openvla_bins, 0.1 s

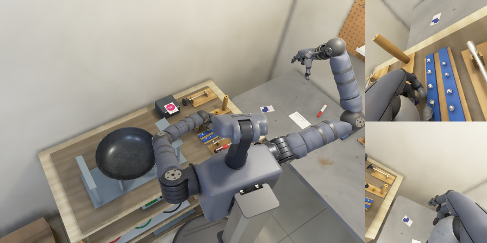R 533 -238 1372, -2 62 78, -35 -74 58, 72, tips 15 -12 123, 15 106 124, 6 44 74, -10 40 66, -21 39 59. L 176 39 1817, -2 62 79, -62 61 -50, 9, tips 17 -30 107, 18 -64 108, 7 -43 75, -10 -40 66, -21 -39 60. Base. Camera 1478, 2 -62 -78

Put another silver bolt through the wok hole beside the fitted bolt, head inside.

128 128 128 128 128 128 190 128 128 128 128 128 128 128 128 128 128 128 128 128 128 128 128 126 126 129 124 120 24 128 128 128 128 128 128 128 128 128 128 128 128 128 128 128 128 128 128
